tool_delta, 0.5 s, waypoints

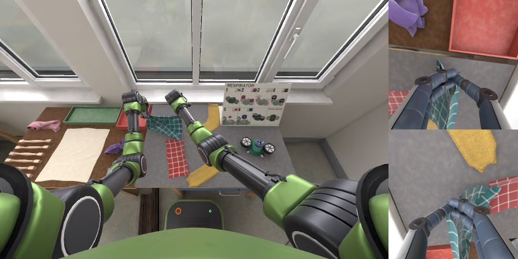R -101 739 583, 0 100 -3, 0 -3 -100, 0, tips 0 -9 145, 12 1 146, -12 1 147. L -320 739 579, 0 100 -2, -2 2 100, 0, tips 0 7 144, 12 -2 145, -12 -3 146. Base. Head 0 57. Camera 1602, 0 84 54, 100 0 0

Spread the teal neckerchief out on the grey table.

R500502446t500522488i500485492m500482491 L500499447500500500501t500482490i500513493m500516491 B500500500
